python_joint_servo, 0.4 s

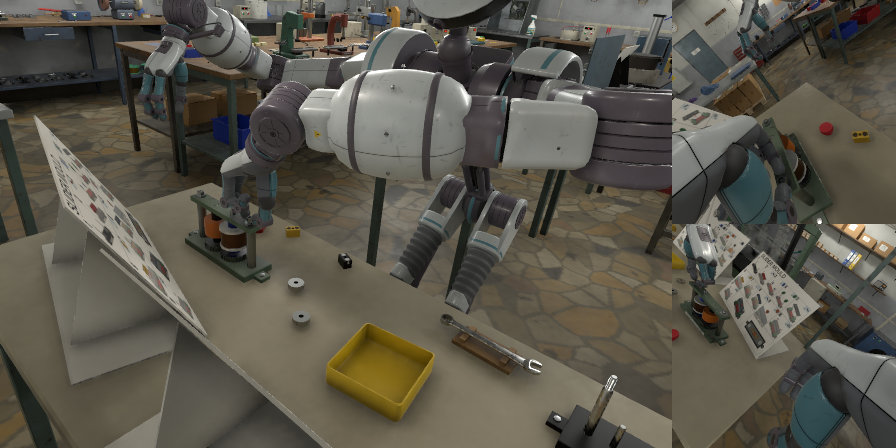R joints 17 78 42 115 90 -81 -1, 574 -530 204, 0 0 -100, 94 35 0, 51, tips 21 22 153, 30 93 155, 6 94 154. L joints 133 32 -99 100 114 -51 -30, 691 -68 113, 2 1 -100, 1 100 1, 5, tips 24 -40 133, 26 -77 135, 9 -54 93. Torso joints 349. Base. Camera 1152 532 514, -67 -57 -47, -67 74 7
right.servo_j([0.300, 1.355, 0.725, 2.012, 1.576, -1.410, -0.022])
right.gripper.move(0.051)
right.move_thumb(0.021, 0.022, 0.153)
right.move_index(0.030, 0.093, 0.155)
right.move_middle(0.006, 0.094, 0.154)
left.servo_j([2.321, 0.563, -1.731, 1.751, 1.998, -0.898, -0.527])
left.gripper.move(0.005)
left.move_thumb(0.024, -0.040, 0.133)
left.move_index(0.026, -0.077, 0.135)
left.move_middle(0.009, -0.054, 0.093)
torso.move(0.349)
base.move(0.000, 0.000, 0.000)

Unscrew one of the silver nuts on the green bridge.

right.servo_j([0.299, 1.352, 0.725, 2.012, 1.575, -1.410, -0.023])
left.servo_j([2.203, 0.403, -1.591, 1.473, 2.240, -1.396, -1.323])
left.move_thumb(0.025, -0.040, 0.133)
left.move_middle(0.009, -0.055, 0.092)
torso.move(0.350)
